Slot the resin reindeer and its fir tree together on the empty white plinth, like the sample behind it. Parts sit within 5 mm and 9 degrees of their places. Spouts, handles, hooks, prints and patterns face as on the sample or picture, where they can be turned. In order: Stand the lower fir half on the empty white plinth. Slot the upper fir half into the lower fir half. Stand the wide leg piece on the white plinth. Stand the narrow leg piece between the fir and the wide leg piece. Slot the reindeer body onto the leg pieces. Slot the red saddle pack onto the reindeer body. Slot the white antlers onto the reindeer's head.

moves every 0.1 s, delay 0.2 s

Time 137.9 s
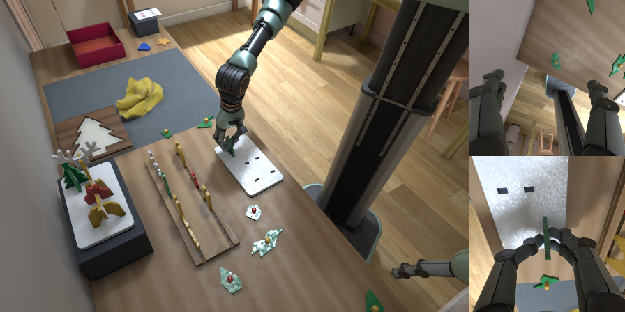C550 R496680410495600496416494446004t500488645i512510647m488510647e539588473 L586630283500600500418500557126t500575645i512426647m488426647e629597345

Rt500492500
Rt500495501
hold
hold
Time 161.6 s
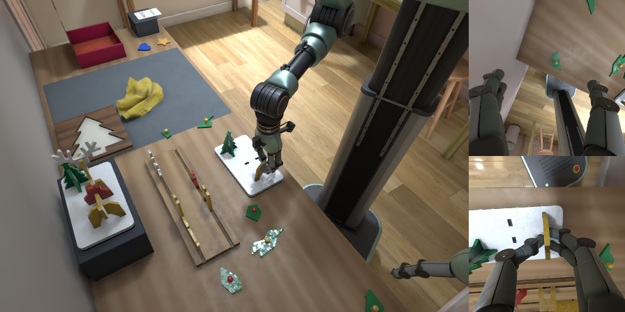C550 R524675385506600496554494416001t500490644i512508646m488508646e566597451 L586631283500600500418500557126t500575645i512426647m488426647e629597345

R500500501t500519491i500484492m500486494
R501502501t500507497i500494498m500495498
R501504501t500499500i500501500m500501500
Rt500498500i500502500m500502500
Rt500497500i500503500m500503500
Rt500496500i500504500m500504500
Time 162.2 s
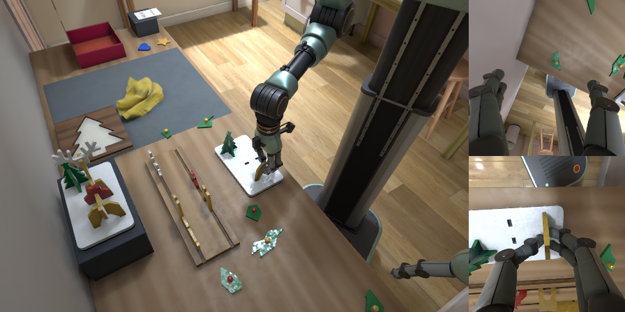C550 R524676386506600496554494416003t500489645i512509647m488509646e565597451 L586630283500600500418500557126t500575645i512426647m488426647e629597345

Rt500492500i500509500m500508500
Rt500494500
hold
hold
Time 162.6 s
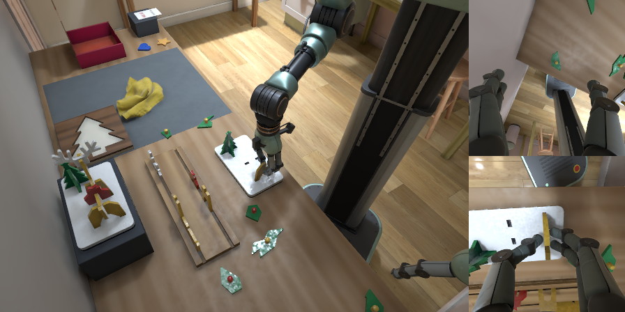C550 R524677386506600496554494416012t500484645i512513647m488513646e565597451 L586630283500600500418500557126t500575645i512426647m488426647e629597345

Rm500502500
hold
hold
R499492500500505500500
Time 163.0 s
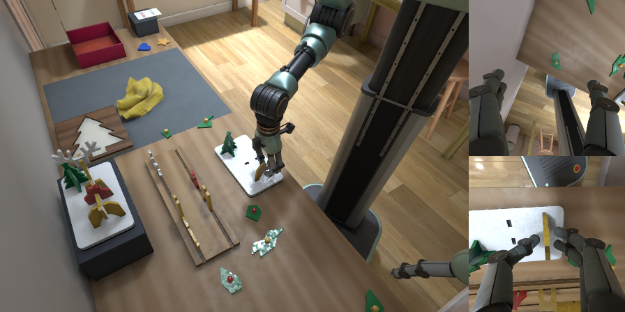C550 R524677386506600496554494416021t500480645i512519647m488518646e565597451 L586630283500600500418500557126t500575645i512426647m488426647e629597345

R497483499501510500500
R495470497501515501500
R492462495501518501500
R489466493501520501500
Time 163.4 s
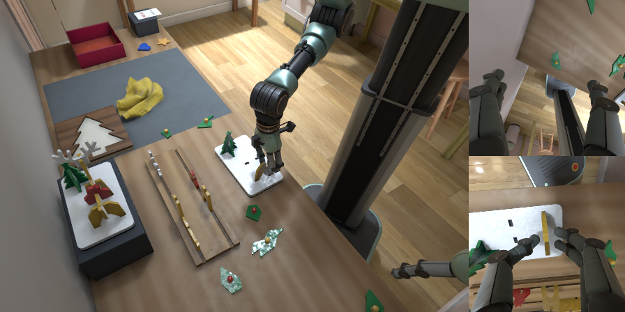C550 R524674385505600496548494412022t500480645i512519647m488519646e565597451 L586630283500600500418500557126t500575645i512426647m488426647e629597345

R485477491501521500500
R482489490500520500500
R479496488500520501500
R477500487500520501500
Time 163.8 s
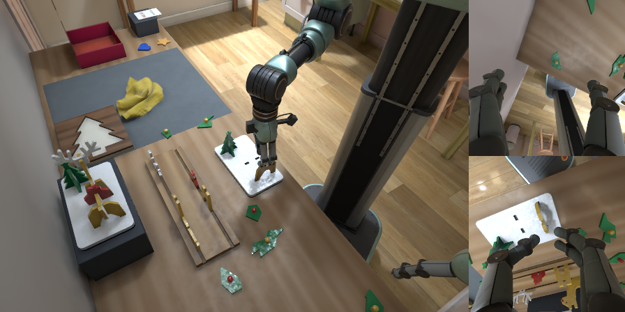C550 R519661382503600497523496403022t500480645i512519647m488519646e563598450 L586630283500600500418500557126t500575645i512426647m488426647e629597345

R476500486500521501500
R476499486500521501500
R476499485500520501500
R476499486500520501500
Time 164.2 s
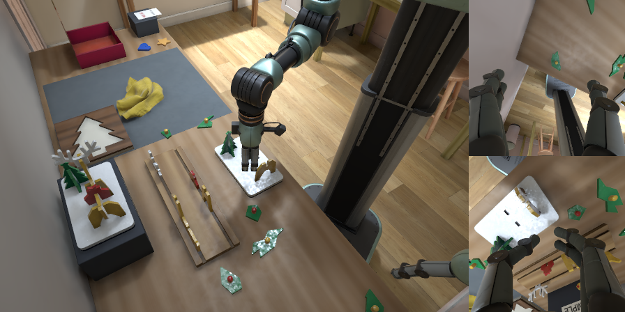C550 R510660377501600496494496400022t500480645i512519647m488519646e554600445 L586630283500600500418500557126t500575645i512426647m488426647e629597345

R476499486500520501500
R476499486500520501500
R476499486499520501500
R478499487499520500500
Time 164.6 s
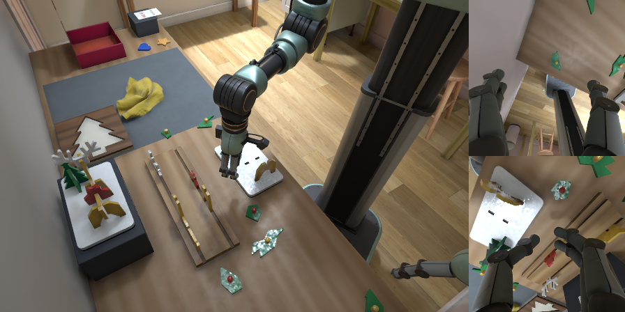C550 R500660371499600497466497406022t500480645i512519647m488519646e545601439 L586630283500600500418500557126t500575645i512426647m488426647e629597345

R478499487499521501500
R480499488499521501500
R484499491499520501500
R487498493499520501500
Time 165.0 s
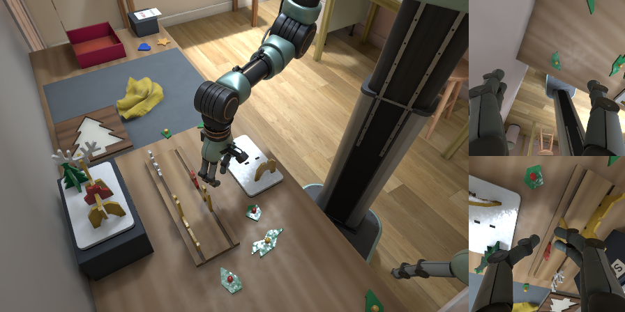C550 R490660365498600497440496420022t500480645i512519647m488519646e537600432 L586630283500600500418500557126t500575645i512426647m488426647e629597345

R491499494499519501500
R494499496499517501500
R497499498499513501500
R499499500500507501500
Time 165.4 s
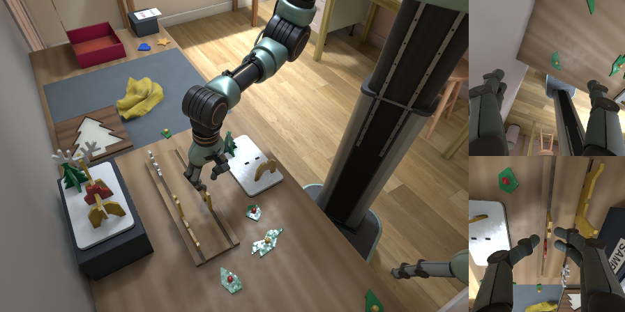C550 R484660362496600497420494440022t500480645i512519647m488519646e533600428 L586630283500600500418500557126t500575645i512426647m488426647e629597345

R500499500
hold
hold
R501504501
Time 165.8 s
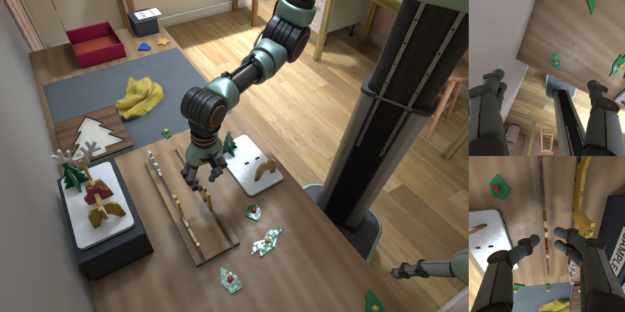C550 R482660361494600497413494450022t500480645i512519647m488519646e533600427 L586630283500600500418500557126t500575645i512426647m488426647e629598345

R501510501
R501519501
R501525501
R501526501499500500500
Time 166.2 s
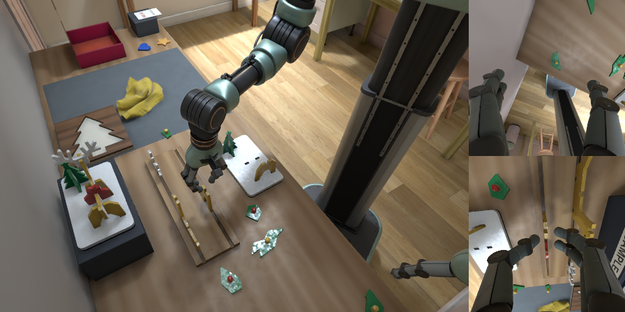C550 R482662361494600497414494450022t500480645i512519647m488519646e533600427 L586630283500600500418500557126t500575645i512426647m488426647e629597345

R501523501
R500516500
R500511500500500500500
R501505501
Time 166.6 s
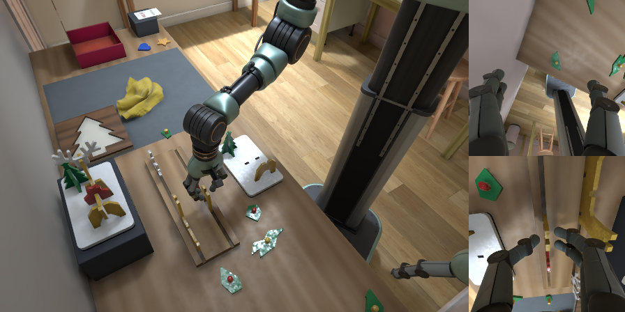C550 R482673361495600496414494450022t500480645i512519647m488519646e533600426 L586630283500600500418500557126t500575645i512426647m488426647e629597345

R501501501
hold
hold
hold
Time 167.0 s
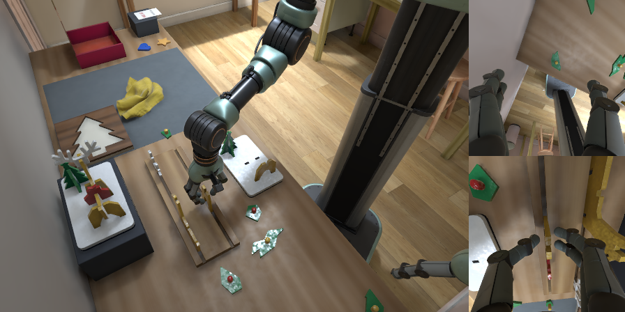C550 R482676361495600497414494450022t500480645i512519647m488519646e533600425 L586630283500600500418500557126t500575645i512426647m488426647e629597345

Rt500503500i500496500m500497500
Rt500504500i500495500m500496500
Ri500495500
Rt500504501i500495500m500496501
Rt500504501i500495500m500496501
Rt500504500i500495500m500496500
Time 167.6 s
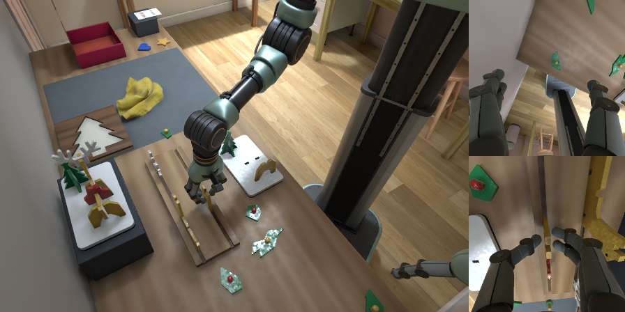C550 R482676361495600496414494450015t500483645i512515647m488516646e533600425 L586630283500600500418500557126t500575645i512426647m488426647e629597345

Rt500505500i500495500m500494500
Rt500506500i500495500m500494500
Rt500503500i500499500m500494500
Rt500505498i500496498m500496498
